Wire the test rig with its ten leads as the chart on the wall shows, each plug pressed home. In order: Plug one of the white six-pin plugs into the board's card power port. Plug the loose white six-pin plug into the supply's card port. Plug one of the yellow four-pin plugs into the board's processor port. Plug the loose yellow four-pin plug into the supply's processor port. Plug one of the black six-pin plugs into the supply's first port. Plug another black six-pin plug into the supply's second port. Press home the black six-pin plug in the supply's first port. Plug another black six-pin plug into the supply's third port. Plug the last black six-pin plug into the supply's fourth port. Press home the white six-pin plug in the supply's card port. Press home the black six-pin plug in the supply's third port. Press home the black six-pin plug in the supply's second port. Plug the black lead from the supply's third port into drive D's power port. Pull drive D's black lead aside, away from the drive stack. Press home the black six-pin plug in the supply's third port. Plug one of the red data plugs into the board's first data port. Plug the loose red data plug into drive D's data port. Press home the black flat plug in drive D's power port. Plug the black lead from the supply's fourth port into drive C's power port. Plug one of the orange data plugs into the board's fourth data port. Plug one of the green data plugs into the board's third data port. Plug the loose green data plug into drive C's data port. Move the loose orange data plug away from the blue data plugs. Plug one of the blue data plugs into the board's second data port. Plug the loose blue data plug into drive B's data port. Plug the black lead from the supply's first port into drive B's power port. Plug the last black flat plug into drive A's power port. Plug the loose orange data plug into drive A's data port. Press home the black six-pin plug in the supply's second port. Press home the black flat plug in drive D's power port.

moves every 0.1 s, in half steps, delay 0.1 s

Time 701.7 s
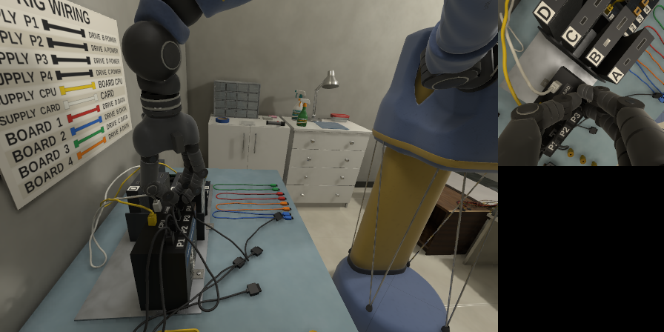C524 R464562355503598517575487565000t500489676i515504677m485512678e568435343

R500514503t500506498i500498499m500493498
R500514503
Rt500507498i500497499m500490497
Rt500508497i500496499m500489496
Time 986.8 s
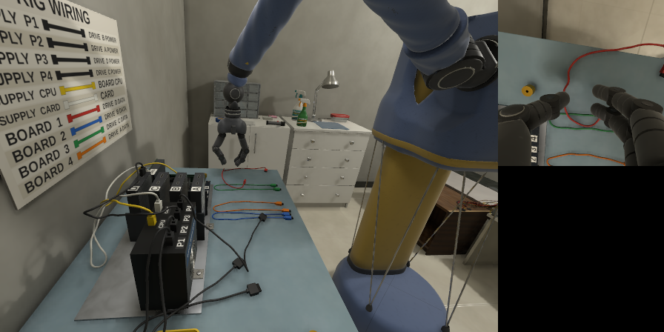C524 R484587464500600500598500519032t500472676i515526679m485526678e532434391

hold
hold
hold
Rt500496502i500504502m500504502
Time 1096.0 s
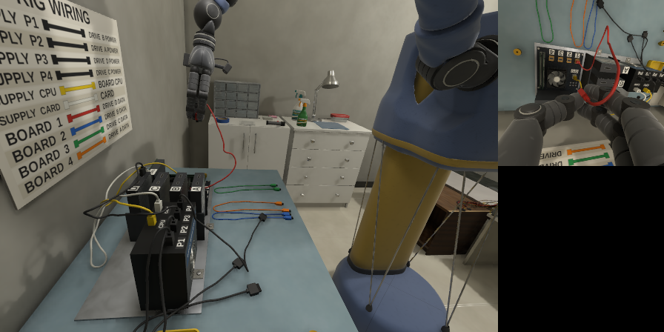C524 R460529418491596472523475406000t500493675i515513679m485504676e554397393

R480394494497464503500
R479400493497462503500
R476416493496462501500
R472456488496464501500e467508566
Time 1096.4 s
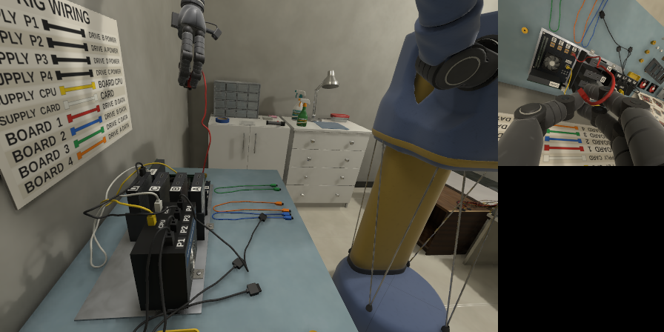C524 R455508415497595469549474417000t500493675i515513679m485504676e556391400

R466500485496464501500e451530559
R459544481496464501500t500507497i500489496m500496499e433558543
R456576478496464504500t500504499i500491497m500498500
R456590475496464504500t500503499i500492497
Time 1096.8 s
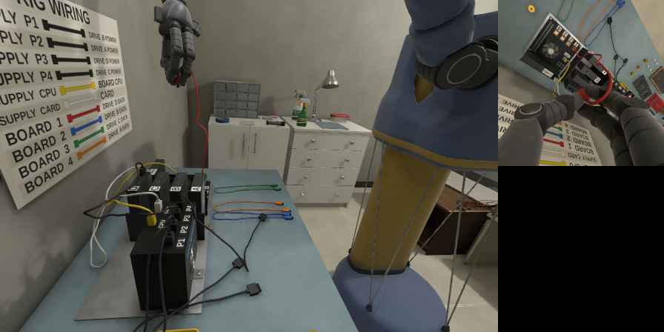C524 R447511412505594468570473433000t500493676i515513680m485505677e548395410

R459590473494466503500t500505498i500490496m500497499
R468582464496472501500t500507497i500489496m500496498
R478574454497478503500t500508496i500488495m500495497
R492562443499486504500t500509496m500494498
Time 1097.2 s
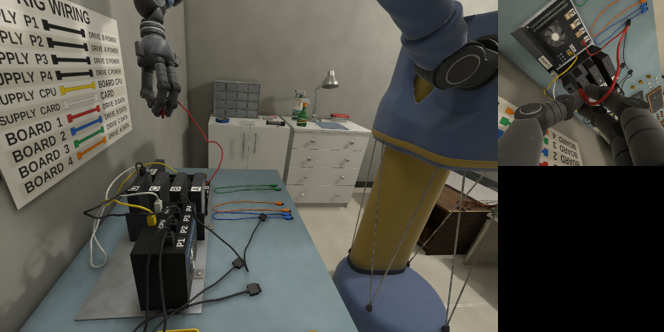C524 R438530404513594467583472453000t500492676i515513680m485504677e534412413

R501554435497494503500t500510495i500487494m500494497
R505546431
R508544431
R508542431i500487495
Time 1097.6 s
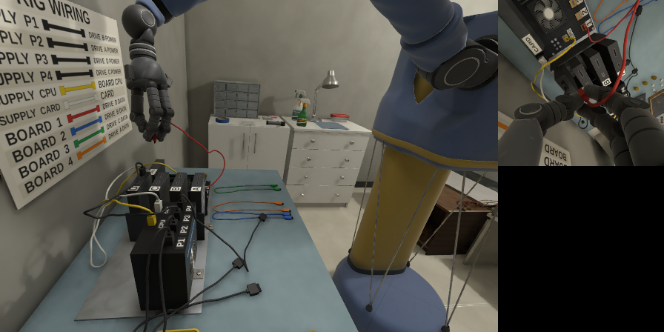C524 R438543390513593467586472457000t500493675i515513679m485504677e531421408

R508540436
R505522462
R503504489
hold
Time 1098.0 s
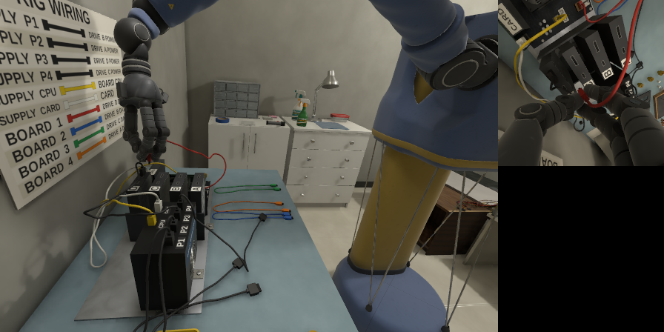C524 R438550379513594467586473457000t500493675i515513679m485504676e531424401

Rt500506498i500490496m500497499
Rt500503499i500492497m500499500
hold
Rt500504498
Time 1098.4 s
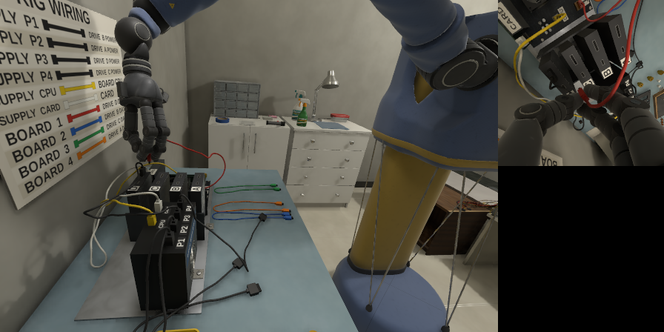C524 R439550378513593467586473457000t500492676i515513679m485504677e532424401

hold
hold
R500520494507504496500
R496542487514508492500
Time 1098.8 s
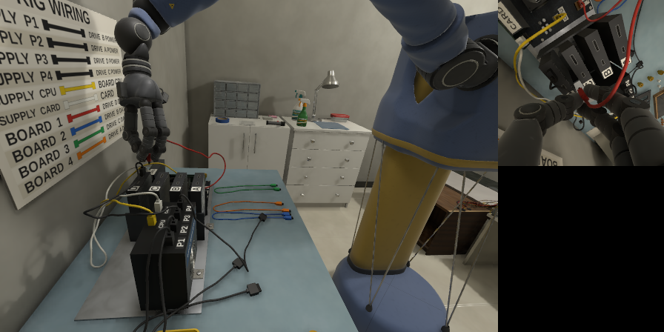C524 R439550378513594467586473456000t500492676i515513679m485505677e532424401

R493544487513506493500
R492532491507504496500
R492520500
R490508501
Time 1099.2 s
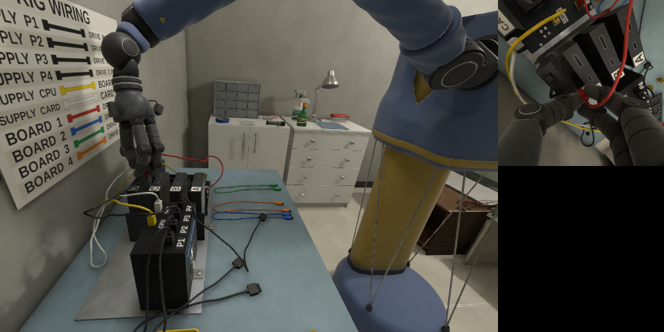C524 R436560376517595474582472450000t500492676i515513679m485505677e528432401

R489502500
R484500498
R483498500
R483498500
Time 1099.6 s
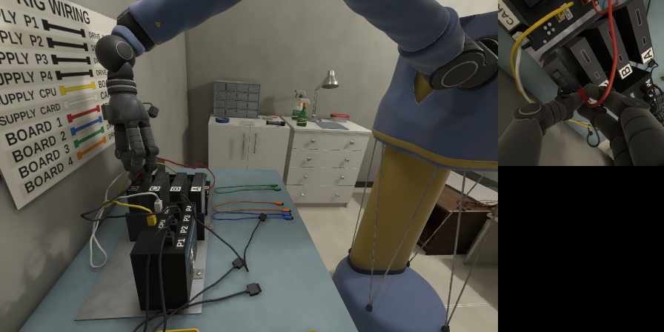C524 R433561375517595474582472450000t500492676i515513679m485505677e526436403

R491498503
hold
hold
hold
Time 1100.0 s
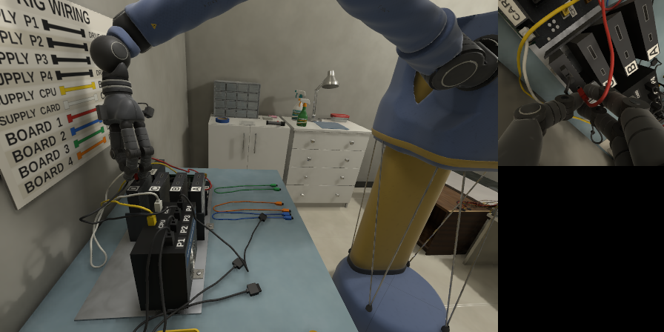C524 R431561375517595474582472450000t500492676i515513679m485505677e524438405

hold
hold
Rt500505498i500491497m500497499
Rt500508497i500489496m500495498
hold
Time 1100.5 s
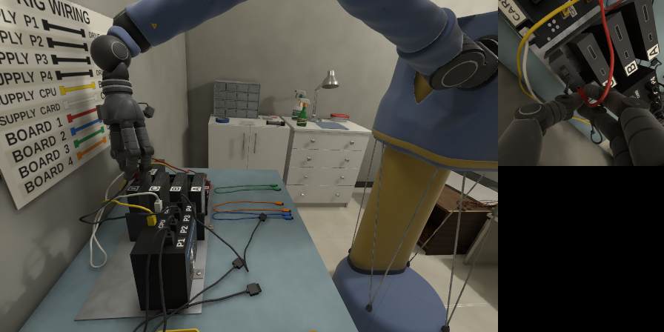C524 R431561375517595474582472450000t500492676i515513680m485504677e524438405

Rt500508496i500489495
Rt500508496
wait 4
R504494501
hold
hold
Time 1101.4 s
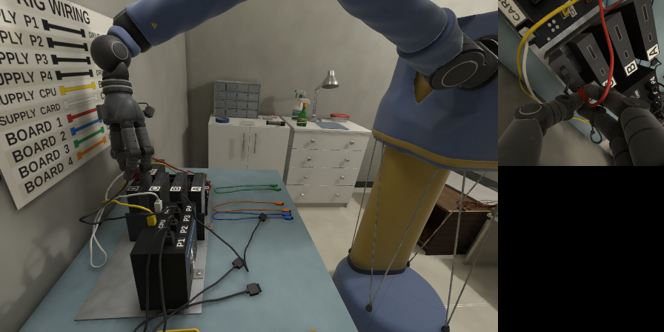C524 R431561375516595474582472450000t500492676i515513679m485504677e525438405

hold
R501502501501500499500
R501506501501502499500
R501504501
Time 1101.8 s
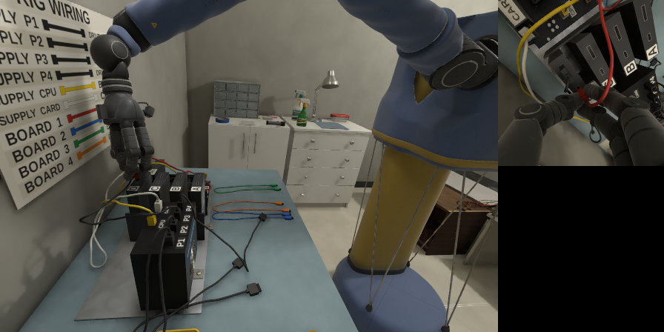C524 R431561375517595475582472450000t500492676i515513679m485504677e524438406

R501500501
R504500501
R504502501
Rt500509496i500488495m500495497
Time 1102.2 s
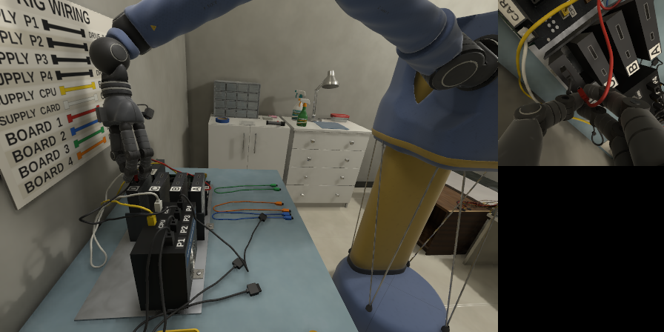C524 R431562375517595475582472449000t500493676i515513679m485504677e524439406

R503504503t500511495i500486495m500493497
R503506503t500513494i500484494m500492496
R503506503t500515493i500483493m500490496
Rt500516492i500481492m500489495
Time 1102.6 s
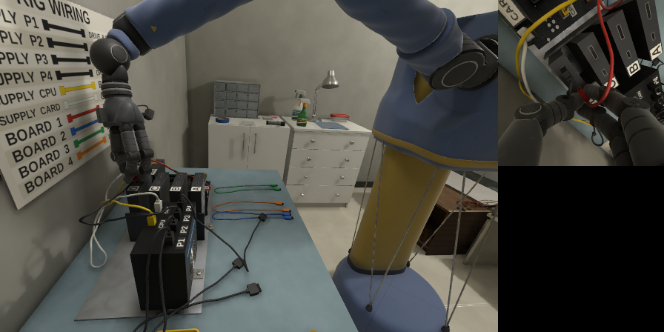C524 R431563375517595475582472449000t500493675i515513679m485504677e524439406

Rt500518491i500479491m500487494
hold
hold
R503506500t500524486i500474487m500483490
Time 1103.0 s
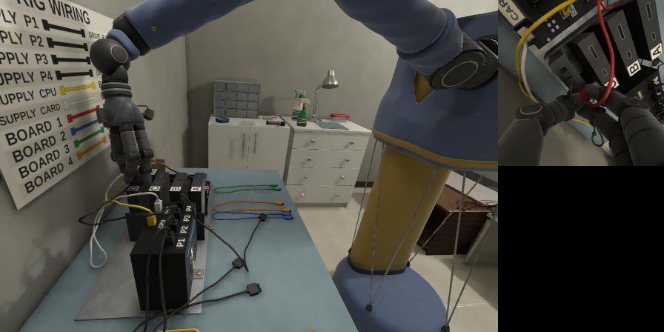C524 R431563375517595475582472449000t500494675i515513679m485503677e524439406

Rt500525485i500473487m500481490
R503508503i500472487
Rt500525485
R501508504
